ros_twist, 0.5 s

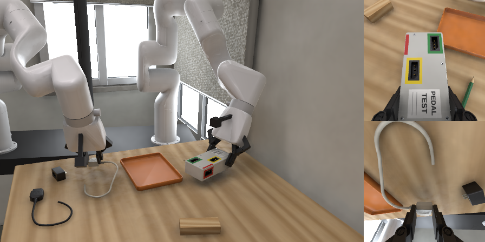R 442 60 67, -40 10 -91, -12 -99 -5, 30. L 467 441 53, 28 -45 -85, -84 -54 1, 70. Camera 1292 151 463, -93 19 -33, 19 98 3

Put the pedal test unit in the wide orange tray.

right_twist: {linear: {x: 0.026, y: 0.031, z: 0.215}, angular: {x: 0.33, y: -0.51, z: 0.66}}
right_gripper: {position: 0.000}
left_twist: {linear: {x: -0.023, y: -0.179, z: 0.114}, angular: {x: -0.25, y: 0.24, z: 0.49}}
left_gripper: {position: 0.060}
